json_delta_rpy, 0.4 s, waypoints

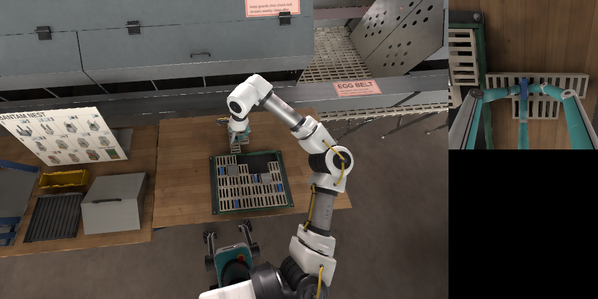R 716 -145 32, 0 0 -100, 80 -60 0, 14, tips 0 -11 200, 12 8 201, -14 8 200. Base. Camera 414 -18 720, 35 -8 -93, -22 -98 0

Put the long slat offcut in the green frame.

{"arm": {"position": {"x": 0.1, "y": -0.2, "z": 21.3}, "grip": 0.00, "thumb": {"thumb_x": 0.0, "thumb_y": 11.5, "thumb_z": -3.8}, "index": {"index_x": -8.6, "index_y": -11.4, "index_z": -4.1}, "middle": {"middle_x": 6.6, "middle_y": -5.3, "middle_z": -2.7}}, "base": {"forward": 0.1, "left": -0.1, "turn_left": 0.0}}
